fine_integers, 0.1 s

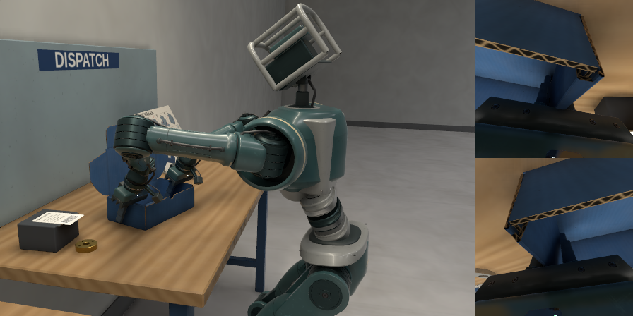R 516 -83 32, 46 -4 -89, 11 99 2, 24. L 546 153 23, 44 -6 -90, 12 99 -1, 14. Base. Camera -275 1167 515, 38 -90 -23, -92 -40 2
51584,-8305,3228,1568,26530,-146,2355,54577,15344,2252,1625,26814,-486,1400,0,0,0

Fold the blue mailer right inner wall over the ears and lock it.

51748,-9468,3493,1632,26514,-365,1424,54770,15820,439,1536,26565,-335,1400,-2,-15,-5
